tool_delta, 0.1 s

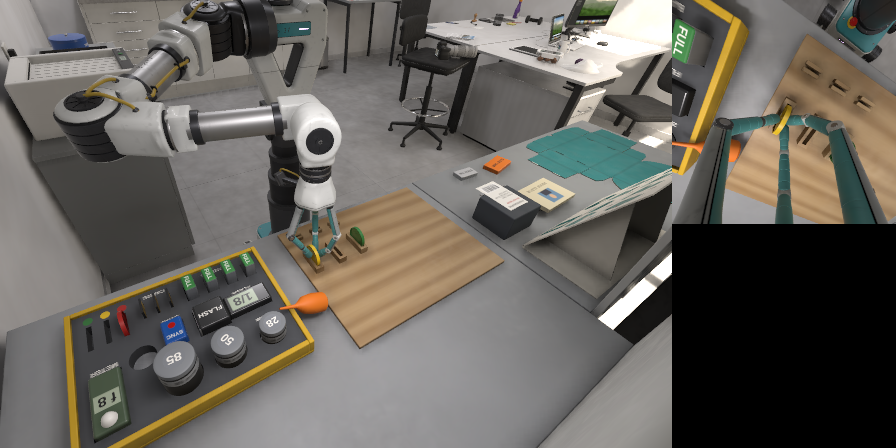R -22 551 541, 0 100 0, 84 0 54, 7, tips 0 -14 199, 7 4 200, -7 4 200. Base. Camera 598, 3 65 76, 100 -5 0

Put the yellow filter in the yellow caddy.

R500500500500500500497t500500500i495497500m498500500 B500500500
